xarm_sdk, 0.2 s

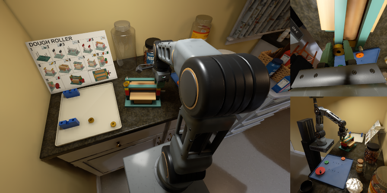R 419 -71 145, 0 0 -100, 100 -10 0, 25. Base. Camera 12 142 602, 59 -20 -78, -32 -95 0
arm.set_servo_cartesian([419.1, -71.0, 145.2, 179.8, 0.2, 84.4])
arm.set_gripper_position(227)
base.move(0.0, 0.0, 0.0)

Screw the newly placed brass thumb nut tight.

arm.set_servo_cartesian([419.0, -71.1, 145.3, 179.8, 0.2, 57.9])
arm.set_gripper_position(0)
base.move(0.1, 0.0, 0.0)
